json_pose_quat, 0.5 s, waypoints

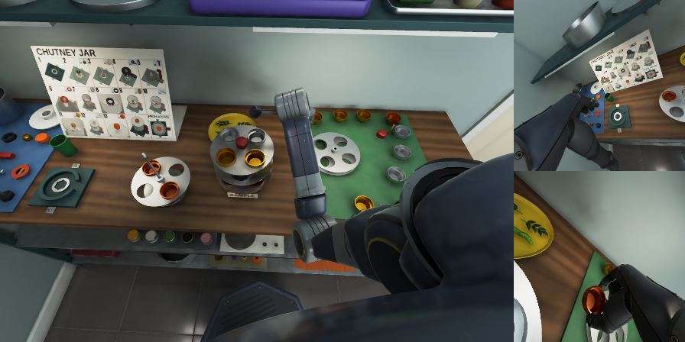R 512 -338 99, -13 -17 -98, 83 -56 -2, 33, tips 15 13 124, 15 76 125, 6 45 62, -10 43 56, -22 42 50. L 485 367 393, 0 0 -100, -100 0 0, 96, tips 15 12 123, 21 -106 124, 4 -106 125, -13 -107 122, -28 -104 102. Base. Head -22 57. Camera 98 -26 656, 50 -21 -84, -38 -92 0
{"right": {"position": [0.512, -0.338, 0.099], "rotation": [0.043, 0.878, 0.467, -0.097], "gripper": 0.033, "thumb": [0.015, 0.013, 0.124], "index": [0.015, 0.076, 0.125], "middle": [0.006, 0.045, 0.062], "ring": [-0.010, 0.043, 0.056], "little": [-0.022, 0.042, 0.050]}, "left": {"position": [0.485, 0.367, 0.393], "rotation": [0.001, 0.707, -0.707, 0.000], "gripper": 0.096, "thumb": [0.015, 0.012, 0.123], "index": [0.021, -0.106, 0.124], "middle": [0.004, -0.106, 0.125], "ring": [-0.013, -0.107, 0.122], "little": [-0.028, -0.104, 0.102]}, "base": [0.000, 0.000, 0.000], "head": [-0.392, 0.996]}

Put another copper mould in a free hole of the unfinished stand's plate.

{"right": {"position": [0.625, -0.209, 0.108], "rotation": [0.005, 0.860, 0.497, -0.119], "gripper": 0.017, "thumb": [0.015, 0.026, 0.122], "index": [0.016, 0.064, 0.123], "middle": [0.007, 0.045, 0.063], "ring": [-0.010, 0.044, 0.056]}}
